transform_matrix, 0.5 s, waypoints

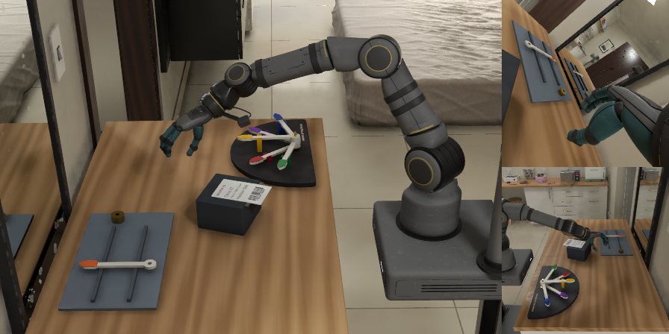R 628 -57 958, 36 3 -93, 80 51 32, 44, tips 13 11 105, 20 68 105, 5 67 105. Base. Camera 398 1547 1852, 4 -86 -50, -100 -2 -3
matrix: -0.483 0.800 0.356 0.628 0.861 0.507 0.030 -0.057 -0.157 0.321 -0.934 0.958; gripper: 0.044; thumb: 0.013 0.011 0.105; index: 0.020 0.068 0.105; middle: 0.005 0.067 0.105
base: 0.000 0.000 0.000

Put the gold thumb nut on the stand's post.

matrix: -0.083 0.972 0.220 0.761 0.997 0.081 0.017 0.060 -0.001 0.221 -0.975 0.908; thumb: 0.013 0.012 0.105
